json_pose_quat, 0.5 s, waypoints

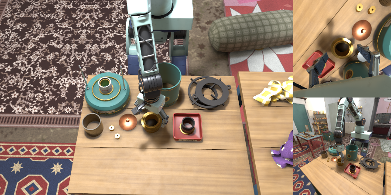R 512 -16 82, -1 -1 -100, -49 -87 1, 112. Base. Camera 1042 11 1134, -51 -4 -86, -4 100 -3
{"arm": {"position": [0.512, -0.016, 0.082], "rotation": [0.005, 0.968, -0.252, -0.003], "gripper": 0.112}, "base": [0.000, 0.000, 0.000]}

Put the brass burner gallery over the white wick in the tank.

{"arm": {"position": [0.514, -0.013, 0.050], "rotation": [0.004, 0.968, -0.251, -0.001]}}
